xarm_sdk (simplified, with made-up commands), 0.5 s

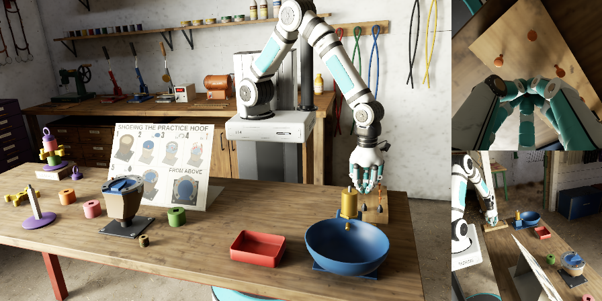R 316 433 50, 0 0 -100, 100 -3 0, 4, tips 0 -10 146, 9 -3 147, 6 8 147, -6 9 146, -10 -3 147. Base. Camera 1463 436 596, -87 -37 -33, -36 93 -9
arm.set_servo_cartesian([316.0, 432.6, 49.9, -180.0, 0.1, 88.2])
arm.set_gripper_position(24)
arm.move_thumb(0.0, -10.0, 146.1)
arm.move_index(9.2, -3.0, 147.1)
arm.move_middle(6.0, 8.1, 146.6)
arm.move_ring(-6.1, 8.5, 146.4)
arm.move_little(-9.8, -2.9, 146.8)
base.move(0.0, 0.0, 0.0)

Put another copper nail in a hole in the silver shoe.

arm.set_servo_cartesian([325.5, 411.6, 90.6, -180.8, -1.3, 86.3])
arm.set_gripper_position(0)
arm.move_thumb(0.0, -2.6, 142.2)
arm.move_index(-3.5, 1.6, 139.6)
arm.move_middle(-1.2, -1.9, 139.3)
arm.move_ring(0.6, -0.9, 139.8)
arm.move_little(2.3, 0.7, 139.3)
base.move(-0.1, 0.2, 0.0)
